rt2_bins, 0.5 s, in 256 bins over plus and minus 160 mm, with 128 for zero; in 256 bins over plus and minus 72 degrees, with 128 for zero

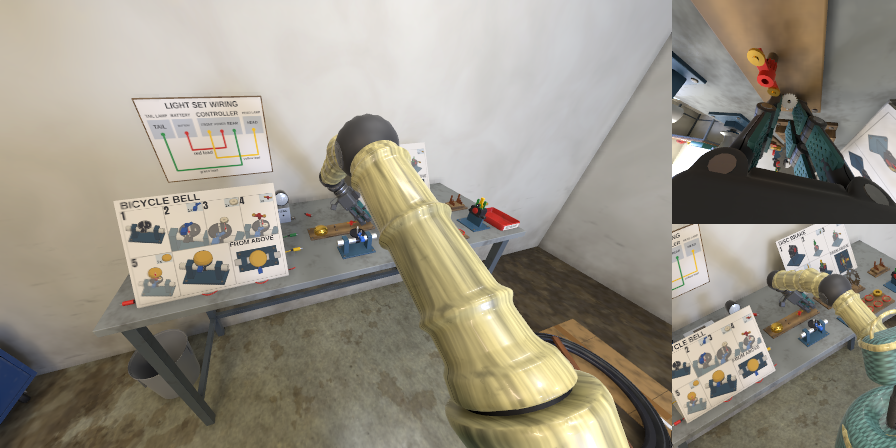R 919 -294 39, -23 -60 -76, 93 -36 1, 17. Camera 138 -17 542, 82 -16 -55, -19 -98 0

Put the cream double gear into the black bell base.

0 120 130 146 135 126 131 255
